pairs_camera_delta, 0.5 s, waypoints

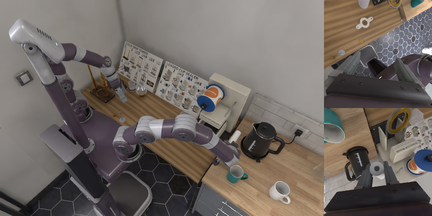R 362 201 1162, 28 -7 96, -76 -63 18, 33. L -217 -72 1246, 38 74 56, 19 53 -83, 94. Base. Camera 1352, -1 -64 -77

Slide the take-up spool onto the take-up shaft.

R: position x=-60 y=-81 z=+66 rotation rx=-0.1 ry=+0.4 rz=-0.1 grip=-17 | L: position x=+0 y=+0 z=+0 | base forward=+0 left=+0 turn_left=+0.0
